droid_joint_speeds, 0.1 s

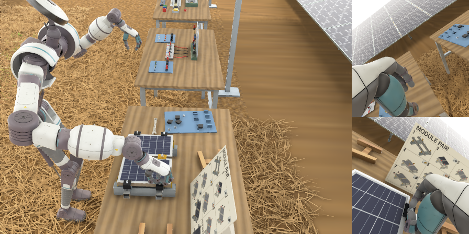R joints 92 78 -84 84 77 -43 18, 727 -656 114, -1 1 -100, 99 -12 -1, 1, tips 24 42 133, 27 72 136, 9 54 80. L joints 4 56 49 133 69 -96 14, 444 524 290, 0 1 -100, -100 0 0, 40, tips 21 -28 153, 33 -89 155, 9 -88 155. Torso joints 504. Base. Camera 807 -1739 1232, -1 83 -56, 100 3 2

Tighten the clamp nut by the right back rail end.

[0.25, -0.05, -0.32, 0.24, -0.97, -0.48, 1.80, 1.00, 0.000, 0.000, 0.000, 0.000, 0.000, 0.000, 0.000, 0.000, 0.000, 0.00, 0.00, -0.01, 0.00, -0.01, 0.00, 0.00, 0.67, 0.000, 0.000, 0.000, 0.000, 0.000, 0.000, 0.000, 0.000, 0.000, 0.003, 0.000, 0.000, 0.00]
